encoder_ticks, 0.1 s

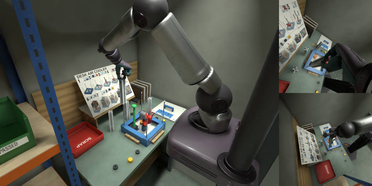R joints -35 41 -47 85 -7 62 95, 574 -64 402, 4 3 -100, -8 -100 -4, 4, tips 15 32 124, 16 56 125, 6 45 63, -10 43 56, -22 42 51. Torso joints 922. Base. Camera -20 521 735, 55 -70 -46, -78 -63 1
1645,2518,1516,3021,1969,2759,3134,4,15,32,124,16,56,125,6,45,63,-10,43,56,-22,42,51,922,0,0,2048

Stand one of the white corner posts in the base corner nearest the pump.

1647,2536,1521,2999,1979,2773,3146,0,17,47,120,18,42,120,6,45,63,-10,43,56,-21,41,51,922,0,0,2048
